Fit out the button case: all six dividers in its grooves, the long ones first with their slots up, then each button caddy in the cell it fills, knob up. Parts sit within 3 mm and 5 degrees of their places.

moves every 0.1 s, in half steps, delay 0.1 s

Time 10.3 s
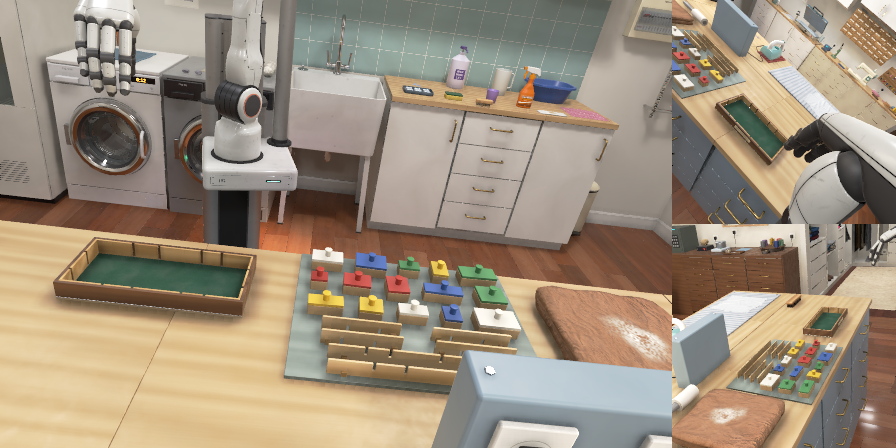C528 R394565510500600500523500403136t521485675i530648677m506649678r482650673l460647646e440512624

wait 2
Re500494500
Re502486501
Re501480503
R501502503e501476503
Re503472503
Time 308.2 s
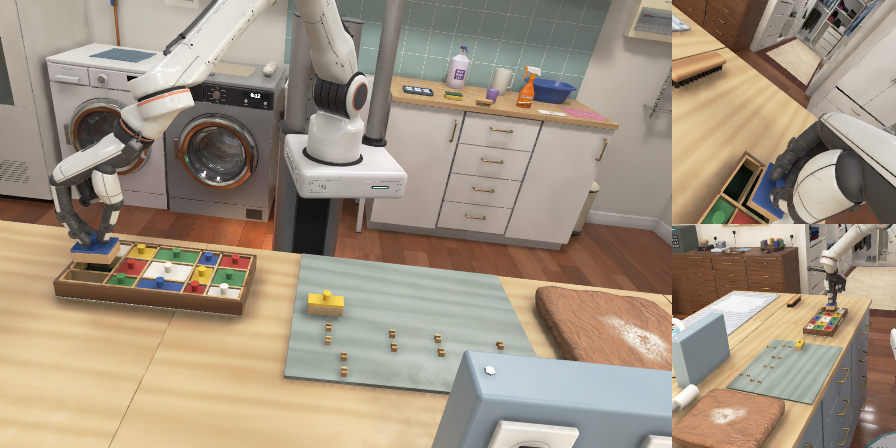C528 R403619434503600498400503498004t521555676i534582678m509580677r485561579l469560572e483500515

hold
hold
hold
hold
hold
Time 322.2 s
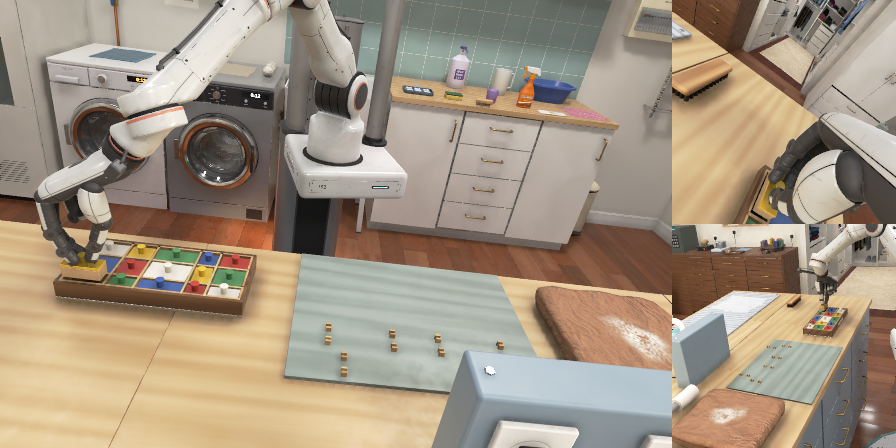C528 R403621423501600498400501503004t522553676i534577678m509579678r486561579l469559572e482507507

R501506503
R503508503
R503508503
R501508503
R501508503
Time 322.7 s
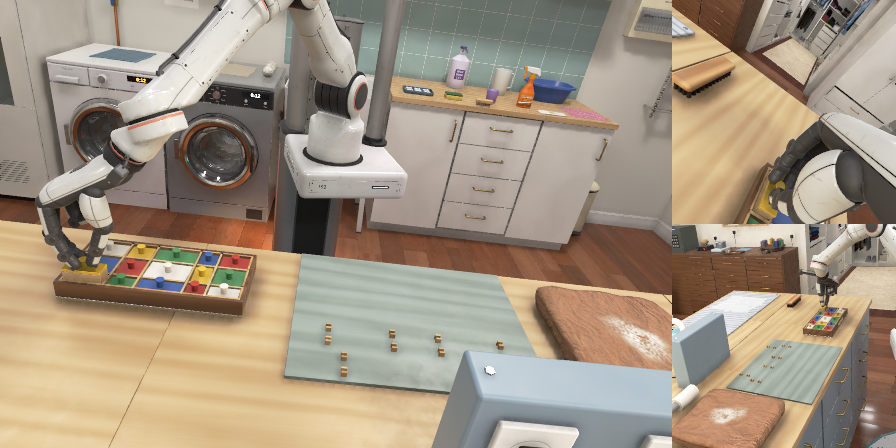C528 R403623423502600497400502502004t522553676i534577678m509579678r486561579l469559572e481507506

R501508503
R501506503
R502506501
R501506503
R501508503
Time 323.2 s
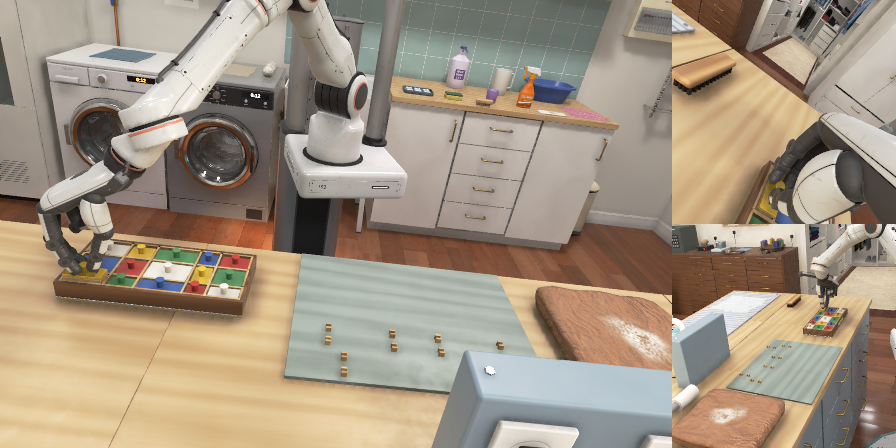C528 R403626423502600497400502502004t522553676i534577678m509579678r486561579l469559572e481508505

R501508503
R503508503
R503508503
R502508501
R501498503
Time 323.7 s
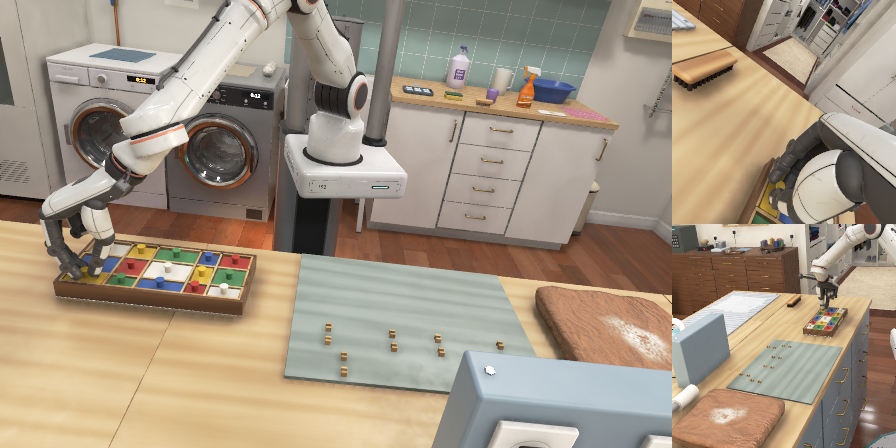C528 R403628423501600497400501502004t522553676i534577678m509579678r486561579l469559572e480509505

hold
hold
hold
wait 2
R502498501t500512496i498495498m500493497
Rt500504499i500499499m500498499
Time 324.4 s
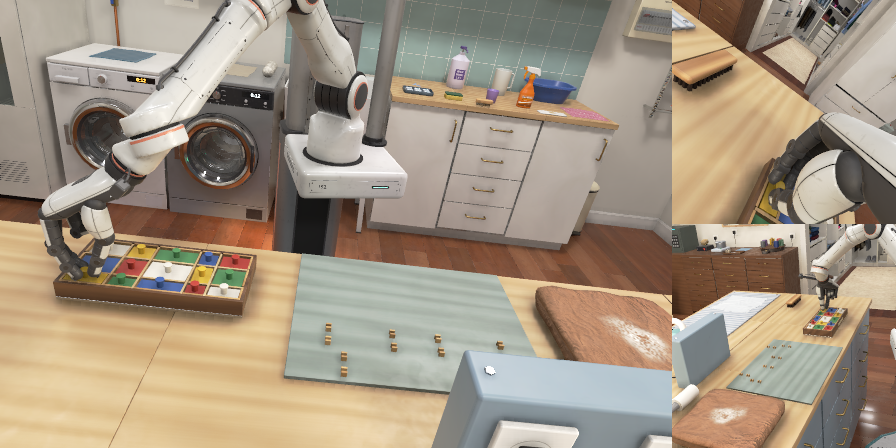C528 R403628423501600497400501502004t521552677i534577678m509579678r486561579l469559572e480509505

Rt500499500i500501500m500501500
Rt500499500i500501500m500502500
Rt500499500i500502500m500502500
Rt500498500i500503500m500502500
Rt500497500i500504500m500503500
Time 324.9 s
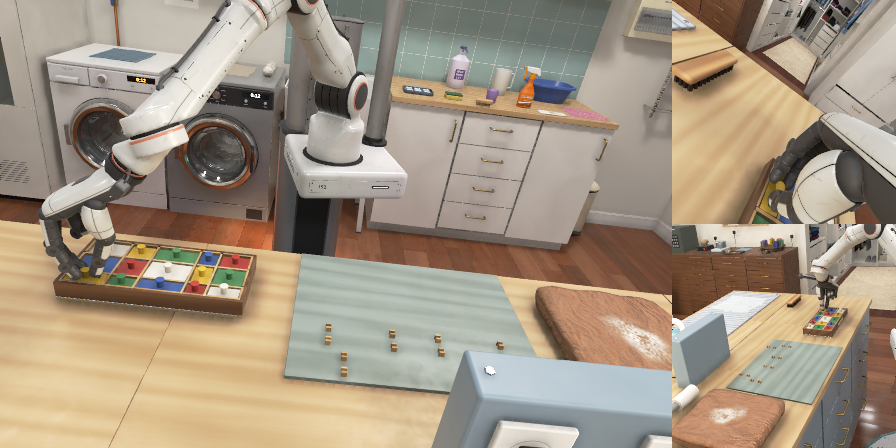C528 R403628423501600497400502502010t521549677i534580678m509582678r486561579l469559572e480509505

Ri500504500m500503499
Rt500500499m500502500
hold
Rt500501500
Ri500501501m500499500
hold
Rr501500500l499500500
hold
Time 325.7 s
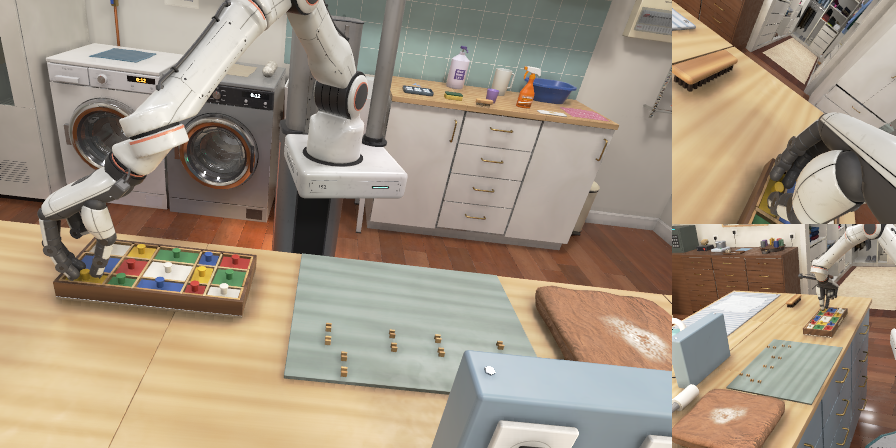C528 R403628423501600497400501502013t521548677i534582678m509583678r487561579l468559572e480509505

R501492503t500497500i500505500m500504500r500499502l500499502
R501472503t500492500i500512500m500509500r499498506l501498505
R503448503t500487500i500515500m500514500r499498505l502496506
R511424510t500484500i500516500m500516500r499498509l501498507
R523414519t500486500i500513500m500514500l501500505
R544418537t500491500r500499507l501500505
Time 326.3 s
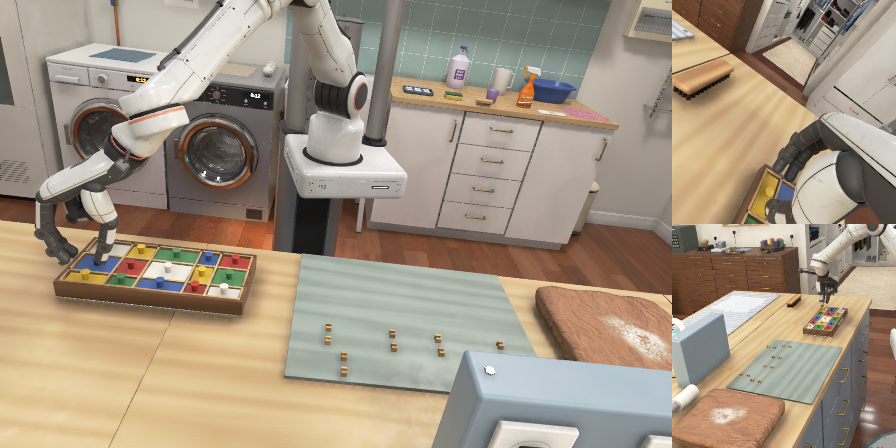C528 R405616424501600497400501502046t521533677i534601678m509600678r486558588l469555580e484502511

R563432554r500500503
R573442562r500500503
R577450565l500500501
R578454566
R575458563
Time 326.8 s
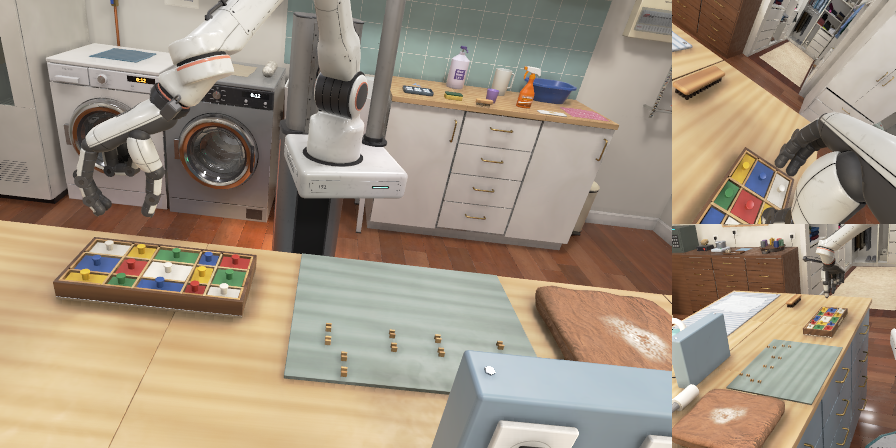C528 R424598441500600496400500502058t521527677i534606678m509606678r486557594l470555584e498488531

R567462556
R557468550
R542474536
R531482526
R516492514
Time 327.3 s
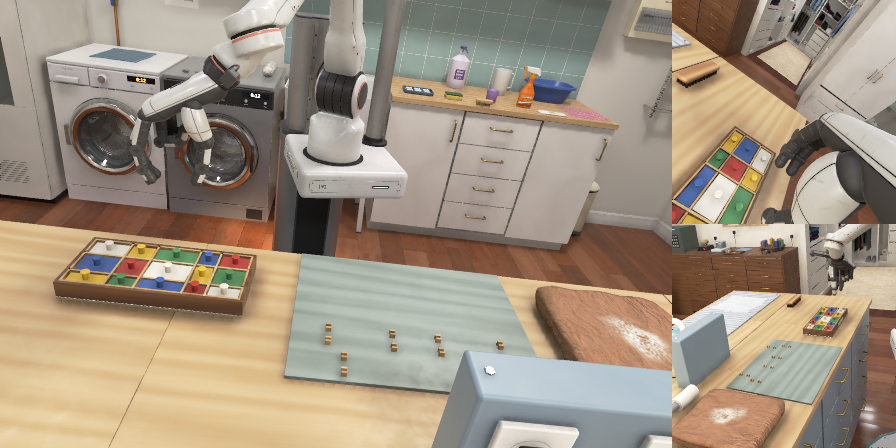C528 R438590452500600496400501502058t521527677i534606678m509606678r486558594l470555584e507483546

hold
hold
hold
hold
hold
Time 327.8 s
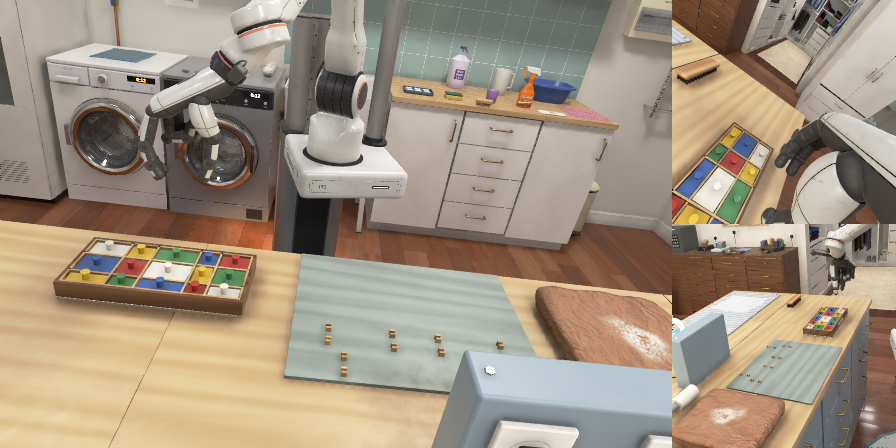C528 R439590453501600497400501502058t521527677i534606678m509606678r486558594l470555584e507483546

hold
hold
hold
hold
hold
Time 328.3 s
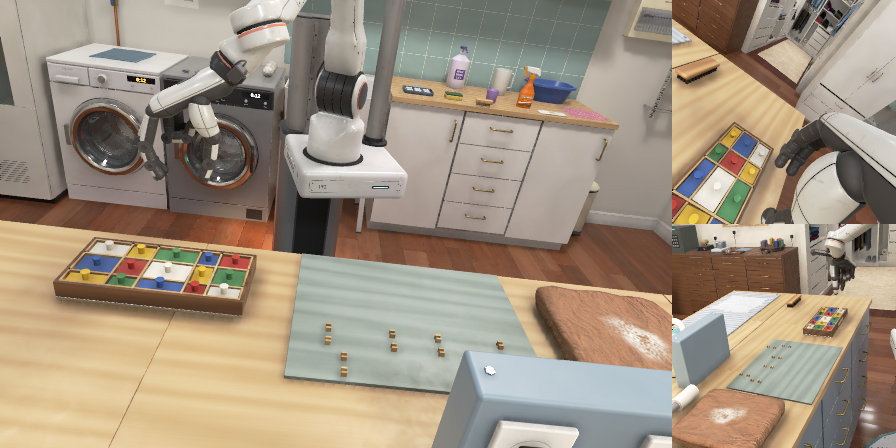C528 R439590453502600497400502502058t521527677i534606678m509606678r486558594l470555584e507483546

hold
hold
hold
hold
hold
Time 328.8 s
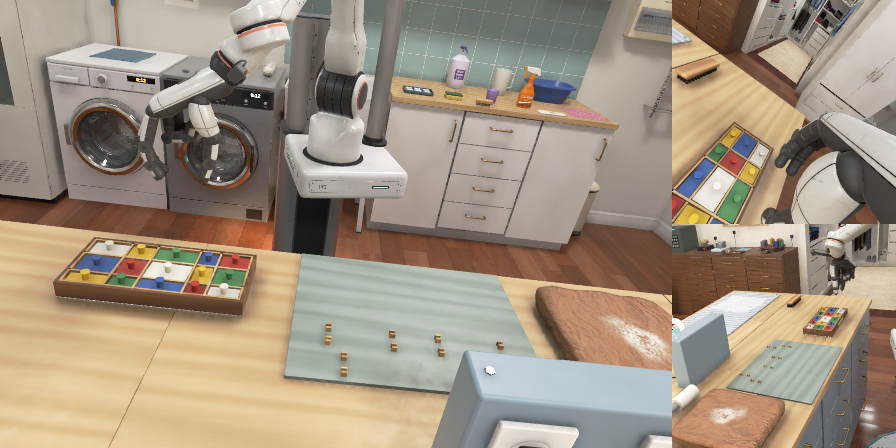C528 R439590453502600497400502502058t521527677i534606678m509606678r486558594l470555584e507483546

done
